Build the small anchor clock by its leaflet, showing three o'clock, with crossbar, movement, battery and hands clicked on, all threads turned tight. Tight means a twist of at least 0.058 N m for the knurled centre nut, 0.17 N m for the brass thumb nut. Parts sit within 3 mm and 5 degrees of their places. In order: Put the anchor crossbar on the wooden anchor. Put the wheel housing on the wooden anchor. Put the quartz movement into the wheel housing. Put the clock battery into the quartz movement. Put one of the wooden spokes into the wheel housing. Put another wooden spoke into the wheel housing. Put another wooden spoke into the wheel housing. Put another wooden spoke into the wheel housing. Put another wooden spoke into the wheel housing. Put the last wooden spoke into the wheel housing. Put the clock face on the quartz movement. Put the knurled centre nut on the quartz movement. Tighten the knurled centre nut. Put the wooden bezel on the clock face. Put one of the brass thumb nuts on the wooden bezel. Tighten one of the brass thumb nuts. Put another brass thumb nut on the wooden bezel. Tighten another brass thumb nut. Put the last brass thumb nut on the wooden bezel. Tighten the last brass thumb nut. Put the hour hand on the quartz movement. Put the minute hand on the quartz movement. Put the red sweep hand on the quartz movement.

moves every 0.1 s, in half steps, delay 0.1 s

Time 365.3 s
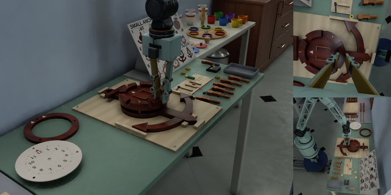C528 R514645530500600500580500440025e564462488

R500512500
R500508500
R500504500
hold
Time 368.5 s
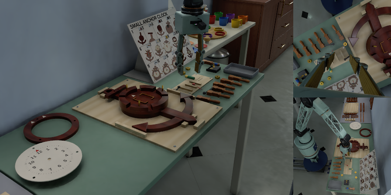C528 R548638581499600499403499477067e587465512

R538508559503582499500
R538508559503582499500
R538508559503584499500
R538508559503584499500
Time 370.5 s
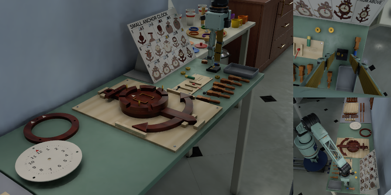C528 R586651640499600499558501581067e608493551

hold
hold
R500510500
R500522500
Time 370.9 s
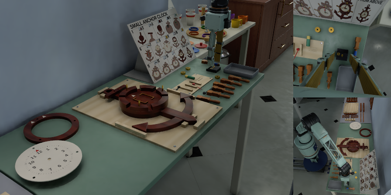C528 R586651640500600500558500581067e608493550

R500528500
R500526500
R500520500
R500516500
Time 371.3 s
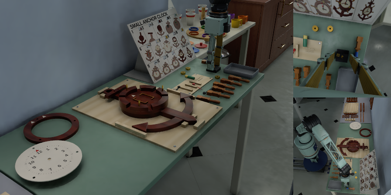C528 R586657640500600500558500581068e607496552

R500508500
hold
hold
R500500500500500500460
R500500500500500500460
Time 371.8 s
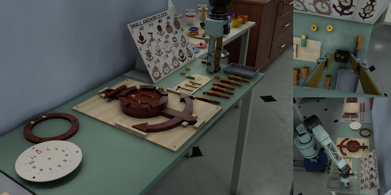C528 R586659640500600500558500581068e607497553

R500500500500500500460
R500500500500500500460
R500500500500500500490
R500500500500500500490
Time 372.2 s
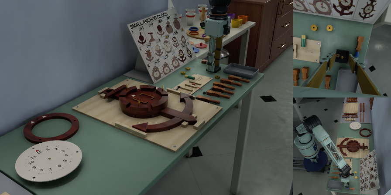C528 R586659640500600500558500581055e607497553

R500500500500500500490
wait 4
R500486500
R497474497
R485462484500498500500
R468462466498492499500
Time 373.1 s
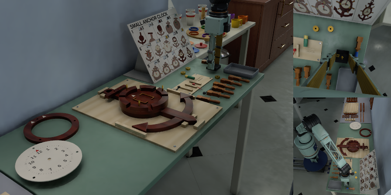C528 R586655639499600500558500582055e607495552

R446462439499476497500
R431466423499460497500
R423472415498442499500
R425476416496426500500
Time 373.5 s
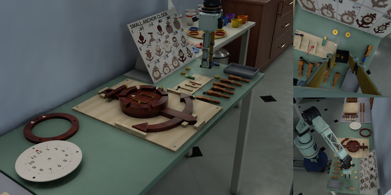C528 R573647626501600502538498593055e601486542

R426478419496418500500
R428478419496416500500
R430478420496416500500
R431478423496418500500
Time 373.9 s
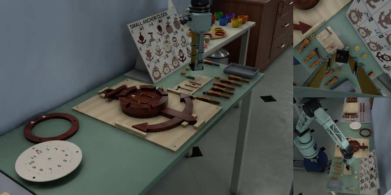C528 R557642608501600502477498597055e592477530

R429478422496418500500
R429480422496416500500
R429478422496416500500
R429478422496416500500
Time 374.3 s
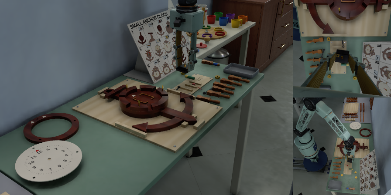C528 R542638591501600502424499565055e585471518

R429478422496416500500
R429480422496416500500
R427478421495416502500
R429478422496418500500
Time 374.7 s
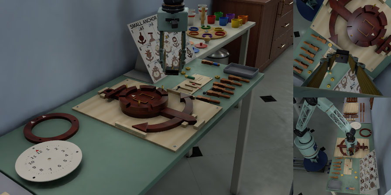C528 R526633574501600502400501506055e577466507

R429480422496418500500
R427482421496418500500
R426488419495422502500
R424500418497430503500
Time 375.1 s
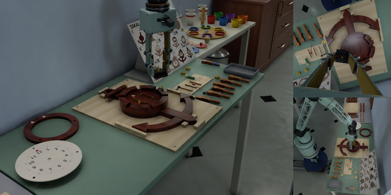C528 R510628557501600501416502446055e571463496

R436528431497448501500
R451552448497468501500
R472564472497484503500
R489558489497492503500
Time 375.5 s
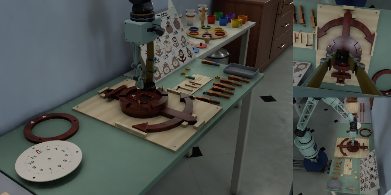C528 R498636543502600501438502421055e561465490

R498544499
R500528500
R502512501
hold
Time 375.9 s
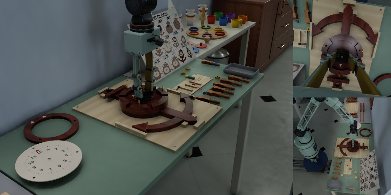C528 R497644542500600500440500420055e557470493

hold
hold
R497502503
R497504503
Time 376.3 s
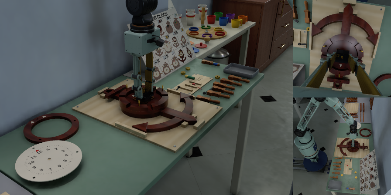C528 R497644542500600500440500420055e557470493

R497508501
R500510500
R500512500
R500510500
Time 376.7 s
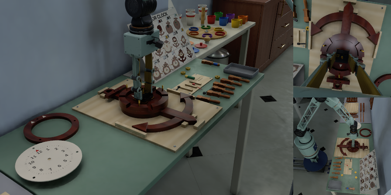C528 R497646543500600500440500420055e555471494

R500506500
hold
hold
R500504500
R500510500
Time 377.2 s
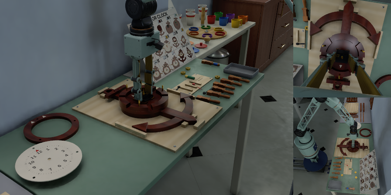C528 R497647543500600500440500420055e555472495

R500514500
R500516500
R500520500
R500526500
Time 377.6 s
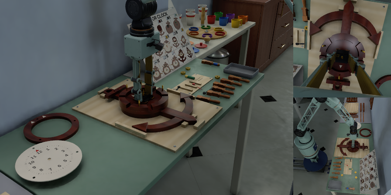C528 R497648543500600500440500420055e555472495

hold
R499522502
R500512500
R500502500
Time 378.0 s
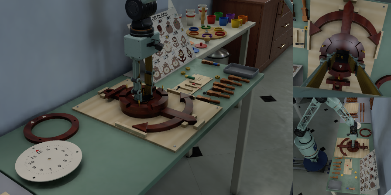C528 R497648543500600500440500420055e554472495

R500500500
hold
hold
R499500502500500500510
R499500502500500500509
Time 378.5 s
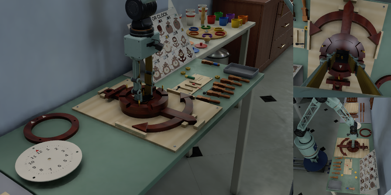C528 R497648543500600500440500420055e554472495

hold
hold
hold
hold
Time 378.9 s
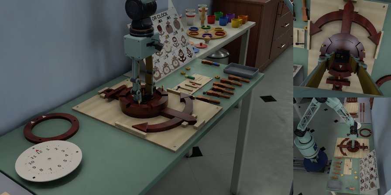C528 R497648543500600500440500420064e554472495

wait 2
R500488500
R500472500
R501454503
R503446510500498500497
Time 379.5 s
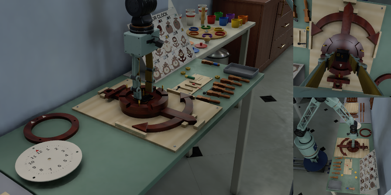C528 R497644543500600500440500420064e556471494

R511450534500494500500
R519462563500486500500
R527470593498466499500
R535470607498448499500
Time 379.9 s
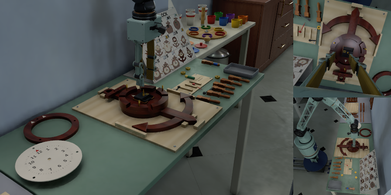C528 R500634553500600500447500415061e562467494

R536476614500440500500
R536478610502438501500
R533480611503436499500
R534478613504434500500
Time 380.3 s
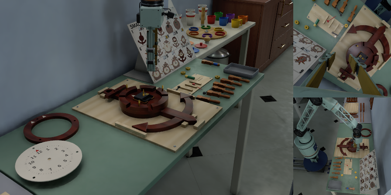C528 R507628577499600498490498400061e568470505

R534478613504432500500
R536478614504432500500
R535478616504432500500
R536480614504434500500
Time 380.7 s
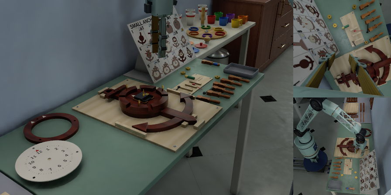C528 R515622601500600498541499409061e572476518

R533480611504440500500
R530482603504450500500
R526484589504464500500
R522488572504480500500
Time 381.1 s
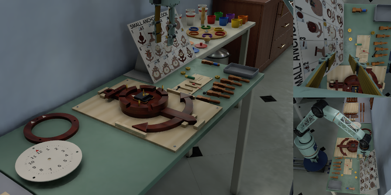C528 R522618624500600498575499434061e576485530

R517492551504490500500
R509496533
R504498517
R502500507
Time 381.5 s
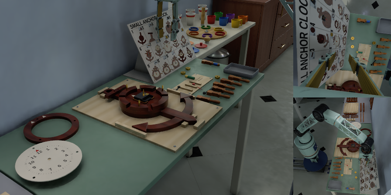C528 R525616634500600499579500439061e578490537

hold
hold
hold
B496500500
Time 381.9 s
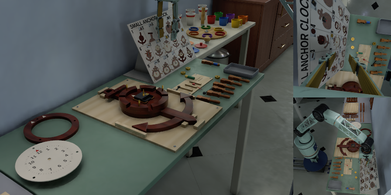C528 R526616635500600500579500439061e578490537

B486500500
B471500500
B458500500
B450500500
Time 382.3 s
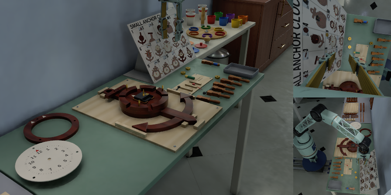C528 R532616630501600500579499439061e582490533

B448500500
B450500500
B459500500
B472500500
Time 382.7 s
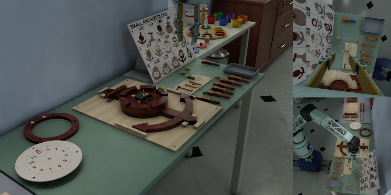C528 R550616616500600500579500439061e600490520

B487500500
hold
hold
hold
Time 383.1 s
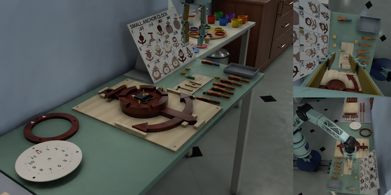C528 R554616613500600501579501439061e607490515

R500500500
hold
hold
hold
R499514502
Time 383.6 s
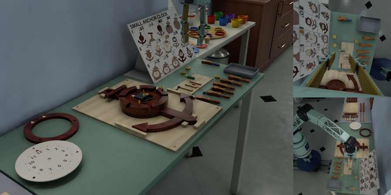C528 R554616613500600500579500439061e606490515

R499532502
R499562504
R499584502500498500500
R499600502500496500500
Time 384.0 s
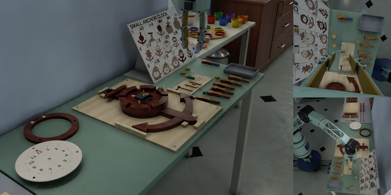C528 R554625614500600500579500439061e605493518

R502602501502496501500
R502586501
R500568500
R500542500
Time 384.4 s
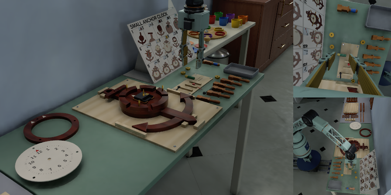C528 R554646614500600500581499441061e602502523

R500528500
R501510498
hold
hold
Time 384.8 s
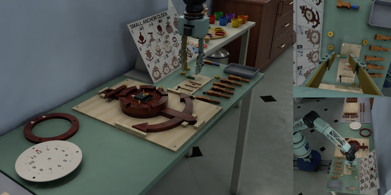C528 R554651614500600500581500441061e601505525

R499500502500498500500
hold
hold
R500508500500504500500
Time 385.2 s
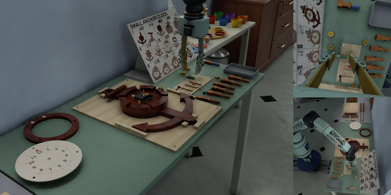C528 R554651614500600500581500442061e601504525

R499518497500510500500
R499524497500510500500
R500520500500508500500
R500518500
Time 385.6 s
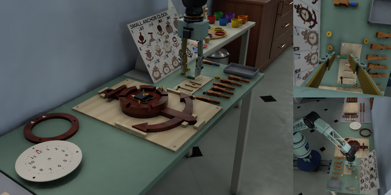C528 R554654614500600500578500437061e601506526

R500516500
hold
R500502500
R501500498502500501460
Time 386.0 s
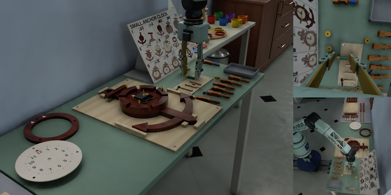C528 R554657614500600500577500436061e600508527

R500500500500500500460
R500500500500500500460
R500500500500500500460
R500500500500500500490
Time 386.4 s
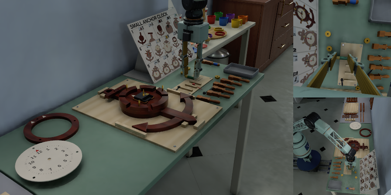C528 R554657614500600500577500436049e600507527

R500502500500500500490
R500502500500500500490
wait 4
R500490500
R499474497
R495448492500504500500
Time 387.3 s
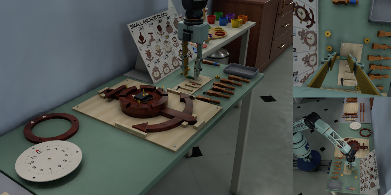C528 R554656614500600500577500436049e600507526

R488432481500510500500
R470428455498524499500
R452438429498538499500
R438456410499552497500
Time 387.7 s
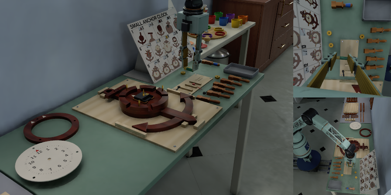C528 R551643609499600501570501429049e601498520

R432470402498560499500
R431484399496564500500
R432486397496564500500
R429486399496564500500
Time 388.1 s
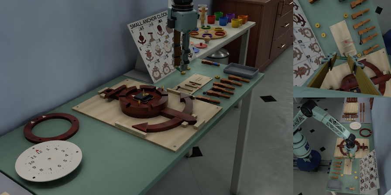C528 R536636588500600502533502406049e594488505

R430486397496566500500
R432486397497564501500
R432486397497564501500
R431490399497562501500
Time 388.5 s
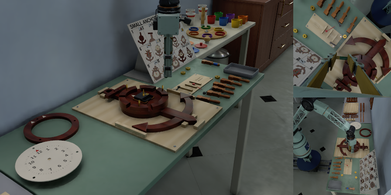C528 R521633566501600502484502401049e586482492

R432496402495556502500
R439508413495542502500
R450522428497526501500
R468538454497514501500
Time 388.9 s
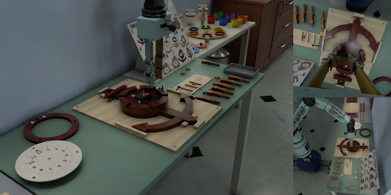C528 R507632545501600502445502416049e579479481

R484544479
R495538496
R500524500
R502510501
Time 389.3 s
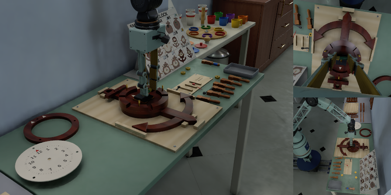C528 R502640538501600500440501420049e574482480

R500504500
hold
hold
R500502500500502500500
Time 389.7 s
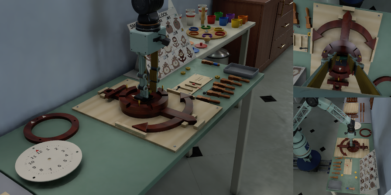C528 R502642538500600500440500420049e574483480

R501504498500506500500
R501508498
R500512500
R500514500
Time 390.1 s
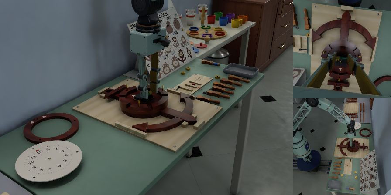C528 R503643538500600500438500421049e573483480

R500514500
R500512500
R500512500
hold
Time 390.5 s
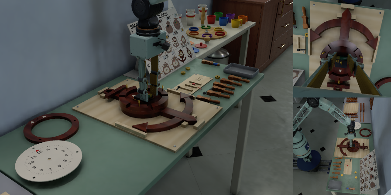C528 R503646538500600500438500421049e572485481

hold
hold
R500500500500500500500
hold
hold
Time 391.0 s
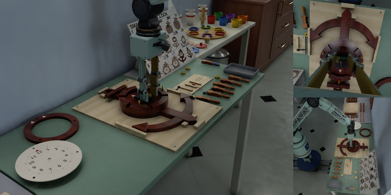C528 R503646538500600501438500421049e572485481

hold
hold
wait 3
R500500500500500500510
R500502500500500500507
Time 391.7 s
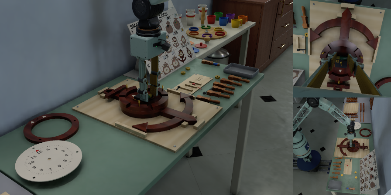C528 R503646538500600501438500421049e572485481

R500504500
R500504500498500499500
R500498500
R499490502
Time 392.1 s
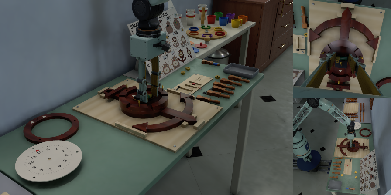C528 R503647538500600500438500421056e572485482

R500486500
R500490500
hold
R500500500500500500464
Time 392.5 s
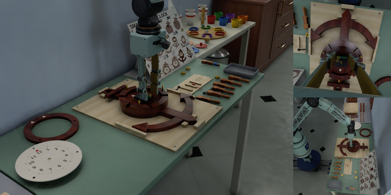C528 R503644538500600500438500421056e573484481

hold
hold
hold
hold
hold
